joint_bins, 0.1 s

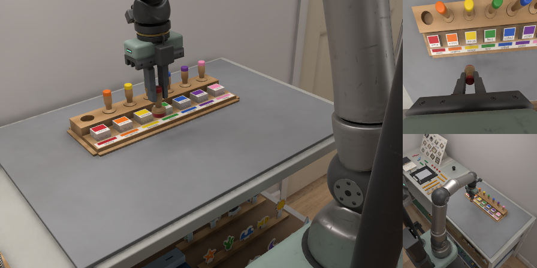R joints -6 8 10 106 -2 66 16, 460 111 985, -1 0 -100, 0 -100 0, 17. Torso joints 401. Camera -229 556 1371, 67 -54 -51, -64 -77 -1

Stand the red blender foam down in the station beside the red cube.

124 140 129 112 126 132 133 20 128
